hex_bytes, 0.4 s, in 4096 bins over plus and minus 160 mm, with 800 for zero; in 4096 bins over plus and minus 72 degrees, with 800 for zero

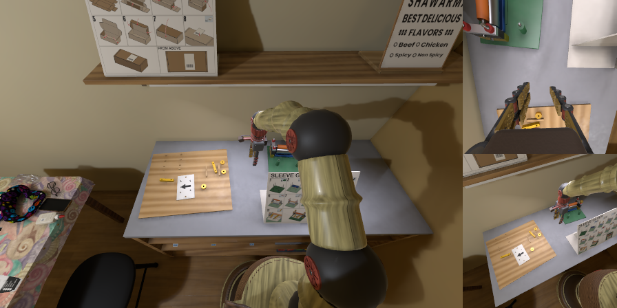R 126 766 561, 0 100 1, 6 1 -100, 47. Base. Camera 932, 0 79 61, 100 0 0

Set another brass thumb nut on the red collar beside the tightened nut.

38D91B9207FC802689A57800800800
